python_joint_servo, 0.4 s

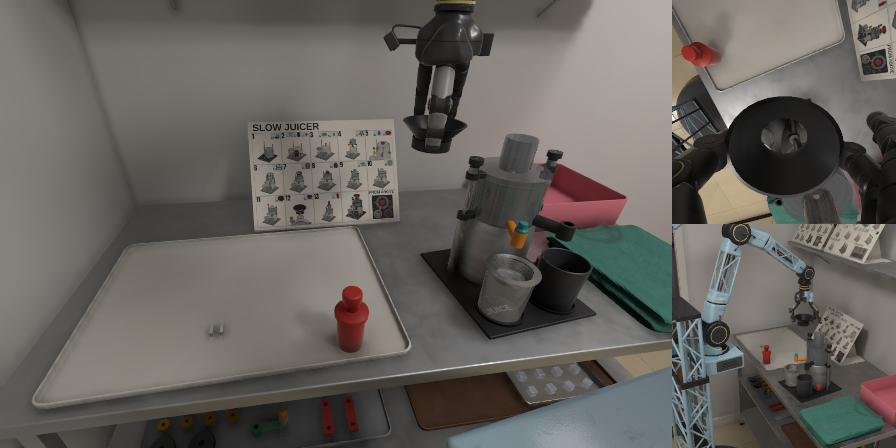R joints -6 14 -8 113 3 54 27, 618 -6 342, 0 1 -100, 86 -50 0, 84, tips 0 -59 175, 30 95 176, 0 49 177, -30 95 176. Torso joints 581. Camera 83 333 500, 83 -24 -51, -28 -96 1
arm.servo_j([-0.111, 0.241, -0.143, 1.964, 0.051, 0.938, 0.469])
arm.gripper.move(0.084)
arm.move_thumb(0.000, -0.059, 0.175)
arm.move_index(0.030, 0.095, 0.176)
arm.move_middle(0.000, 0.049, 0.177)
arm.move_ring(-0.030, 0.095, 0.176)
torso.move(0.581)

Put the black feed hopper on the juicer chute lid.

arm.servo_j([0.019, 0.214, -0.201, 1.935, 0.049, 1.000, 0.277])
arm.gripper.move(0.070)
arm.move_thumb(0.000, -0.046, 0.175)
arm.move_middle(0.000, 0.031, 0.176)
arm.move_ring(-0.030, 0.096, 0.176)
